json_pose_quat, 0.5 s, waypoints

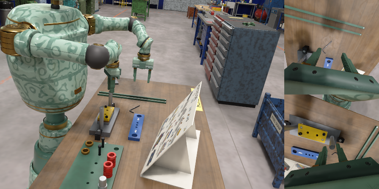R 276 102 147, 0 0 -100, -70 72 0, 29. L 382 269 164, 1 -1 -100, 97 25 0, 66. Base. Camera 786 -957 663, -28 87 -42, 94 34 9
{"right": {"position": [0.276, 0.102, 0.147], "rotation": [0.002, 0.377, -0.926, 0.002], "gripper": 0.029}, "left": {"position": [0.382, 0.269, 0.164], "rotation": [0.007, 0.613, 0.790, -0.003], "gripper": 0.066}, "base": [0.000, 0.000, 0.000]}

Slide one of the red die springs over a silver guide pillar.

{"right": {"position": [0.325, 0.011, 0.160], "rotation": [0.004, 0.377, -0.926, 0.004], "gripper": 0.038}}
